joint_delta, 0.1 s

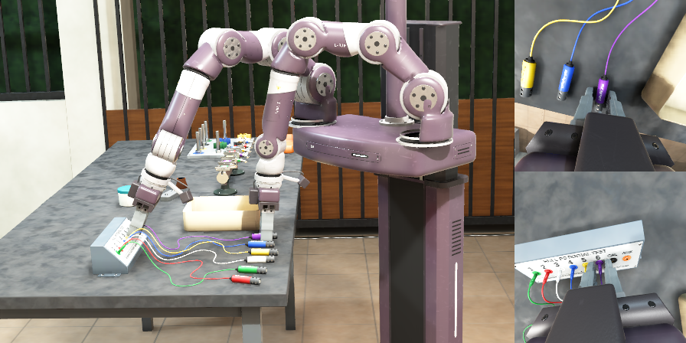R joints 1 50 23 76 -53 21 91, 580 -262 55, 29 -29 -91, -69 -72 0, 19. L joints -52 40 33 93 -7 9 23, 300 -111 15, 7 -6 -100, -59 -81 0, 28. Torso joints 733. Base. Camera 1575 1439 644, -61 -76 -23, -77 64 -4

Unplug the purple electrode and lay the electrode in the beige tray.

R501501500499499499500500 L500499500500500500500500 B500500500
